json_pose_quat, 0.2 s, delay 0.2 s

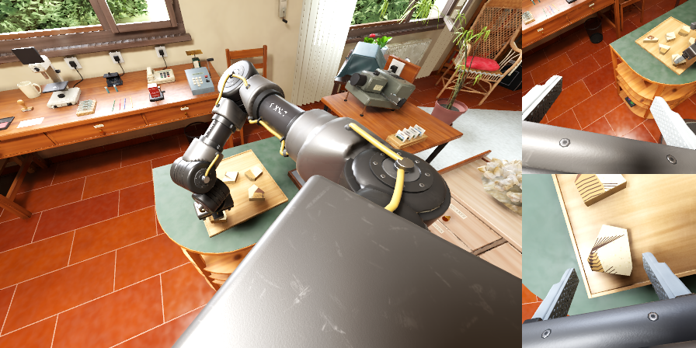R 446 -251 71, 29 -15 -94, -45 -89 0, 80. L 554 238 483, 45 -67 -59, -89 -34 -30, 110. Base. Head -52 49. Camera 98 -61 692, 41 -52 -75, -79 -62 0
{"right": {"position": [0.446, -0.251, 0.071], "rotation": [0.040, 0.960, -0.226, 0.162], "gripper": 0.080}, "left": {"position": [0.554, 0.238, 0.483], "rotation": [0.132, 0.695, -0.561, 0.430], "gripper": 0.110}, "base": [0.000, 0.000, 0.000], "head": [-0.905, 0.855]}

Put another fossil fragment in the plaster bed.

{"right": {"position": [0.456, -0.254, 0.040], "rotation": [0.037, 0.960, -0.226, 0.159], "gripper": 0.082}, "head": [-0.903, 0.854]}
